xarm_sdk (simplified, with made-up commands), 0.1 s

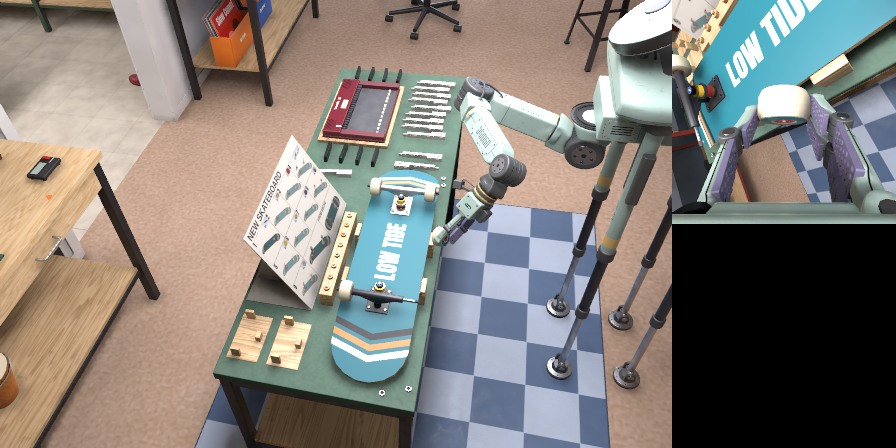R 593 390 131, 54 28 -79, -42 -72 -55, 52. Base. Camera 552 1506 1346, 21 -66 -72, -97 -23 -7
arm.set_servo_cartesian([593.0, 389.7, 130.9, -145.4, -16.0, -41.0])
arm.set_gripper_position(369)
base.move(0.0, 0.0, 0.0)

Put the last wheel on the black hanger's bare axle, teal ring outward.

arm.set_servo_cartesian([595.7, 446.7, 124.8, -149.9, -22.7, -33.5])
arm.set_gripper_position(210)
base.move(0.2, 0.1, 0.0)
